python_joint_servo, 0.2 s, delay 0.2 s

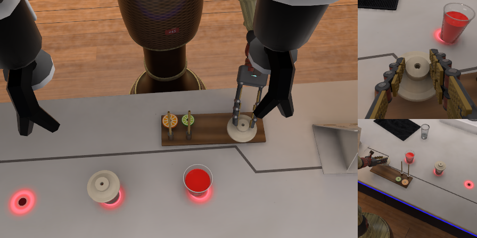R joints -25 13 73 63 -104 43 -42, 713 116 1054, 74 -38 -56, -40 -91 9, 42. Torso joints 426. Camera 1152 -216 2049, -45 11 -89, 27 96 -2
arm.servo_j([-0.433, 0.235, 1.275, 1.105, -1.819, 0.742, -0.734])
arm.gripper.move(0.042)
torso.move(0.426)

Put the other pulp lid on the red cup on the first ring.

arm.servo_j([-0.295, 0.288, 1.163, 1.075, -1.759, 0.709, -0.861])
arm.gripper.move(0.038)
